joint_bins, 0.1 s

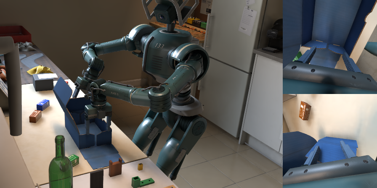R joints 67 39 -79 120 -132 91 -23, 446 -126 884, 41 -2 -91, -90 -18 -40, 66. L joints 76 34 -89 100 78 -85 -25, 447 119 847, 0 -1 -100, -100 3 0, 87. Torso joints 373. Base. Camera 989 1399 1602, -47 -80 -38, -87 48 6

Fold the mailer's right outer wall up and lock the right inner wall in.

132 123 122 120 136 124 97 153 128 128 128 128 128 128 128 203 128 128 128 128
